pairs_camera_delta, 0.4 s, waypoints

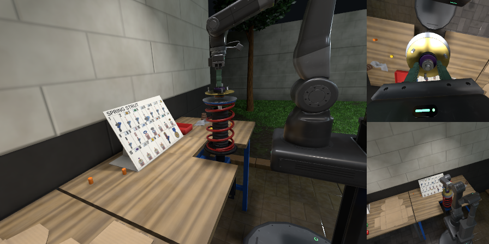R 163 -176 786, 8 95 30, -24 31 -92, 46. Base. Camera 418, -8 -95 -30

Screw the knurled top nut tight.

position x=+0 y=-1 z=+0 rotation rx=-3.8 ry=-46.6 rz=-14.6 | base forward=+0 left=+0 turn_left=+0.0
